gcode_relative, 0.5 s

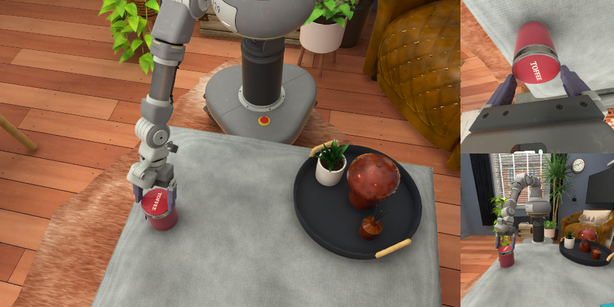R 610 358 125, 31 28 -91, -67 74 0, 89. Camera 655 930 1087, -26 -51 -82, -85 52 -5

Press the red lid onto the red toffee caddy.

G91 G1 X-0.8 Y-0.4 Z-11.8 A0.1 B-0.5 C-0.5 S79.3
